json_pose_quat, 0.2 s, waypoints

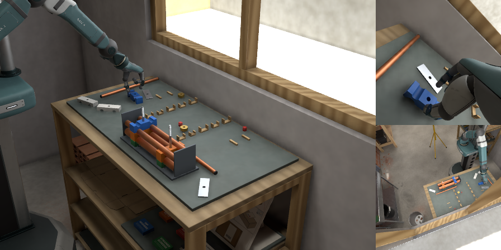R 76 643 68, -3 0 -100, 9 100 0, 27, tips 15 18 124, 15 76 125, 6 44 74. Base. Camera 1658 -254 853, -71 53 -47, 60 80 -1
{"arm": {"position": [0.076, 0.643, 0.068], "rotation": [0.016, -0.047, -0.999, -0.001], "gripper": 0.027, "thumb": [0.015, 0.018, 0.124], "index": [0.015, 0.076, 0.125], "middle": [0.006, 0.044, 0.074]}, "base": [0.000, 0.000, 0.000]}

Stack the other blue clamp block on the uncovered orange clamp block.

{"arm": {"position": [0.077, 0.642, 0.065], "rotation": [0.016, -0.049, -0.999, -0.001], "middle": [0.006, 0.043, 0.074]}}
